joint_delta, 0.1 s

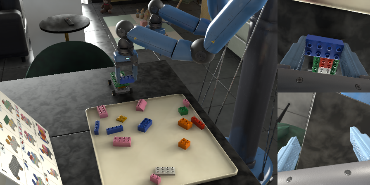R joints 29 -19 130 0 -111 -59, 283 -328 839, 1 -1 -100, -50 87 -1, 94. L joints -34 24 81 0 -105 -57, 494 -63 847, 0 0 -100, 100 -1 0, 62. Torso joints 673. Base. Camera 747 1131 1542, -21 -82 -53, -97 26 -1

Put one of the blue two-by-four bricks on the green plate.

L490539433504529521490 B500500500
